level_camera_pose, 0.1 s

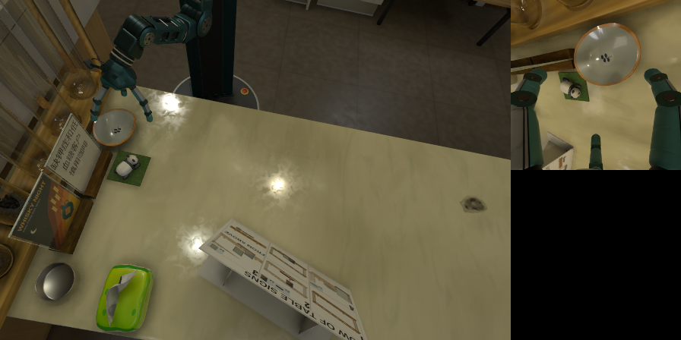R -331 790 534, -12 93 -34, 73 31 61, 148, tips 0 -88 151, 75 44 151, -76 44 151. Base. Camera 1673, 10 91 40, 99 -10 0
R417697383488593466573531561148t500500500i500500500m500500500 B500500500

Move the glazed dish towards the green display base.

R428693390482587455570543556148i499500500
